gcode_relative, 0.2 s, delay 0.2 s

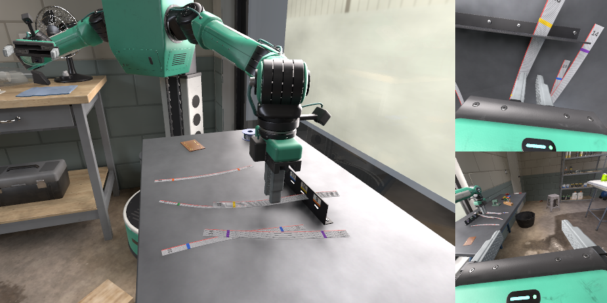R 511 -65 1110, 60 79 -10, 80 -60 9, 110. L 555 765 888, 0 -1 -100, 75 66 -1, 18. Camera 983 912 1173, -79 -46 -41, -50 87 -1

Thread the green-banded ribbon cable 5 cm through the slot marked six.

T2 G91 G1 X-1.1 Y-1.0 Z-8.2 A0.3 B0.0 C0.5 S17.9
